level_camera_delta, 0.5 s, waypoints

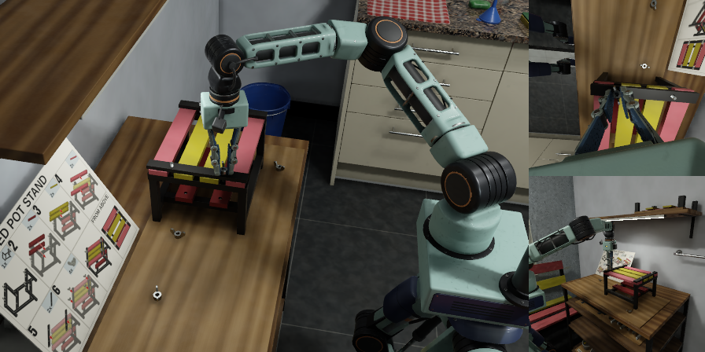R -49 847 1058, 0 100 0, -98 0 -19, 17. Base. Camera 1064, 3 64 77, 100 -5 0

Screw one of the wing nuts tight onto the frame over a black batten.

R499500500500636500491 B500500500
